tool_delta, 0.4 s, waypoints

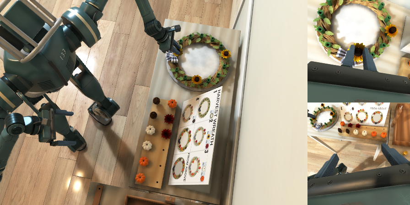R -341 1210 363, 76 65 12, 18 -3 -98, 110. L 91 1419 826, 57 82 -8, -13 0 -99, 22. Base. Camera 2336, -2 93 36, 100 2 0

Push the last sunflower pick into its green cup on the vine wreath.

R500500500 L501369507511501486494 B500500500
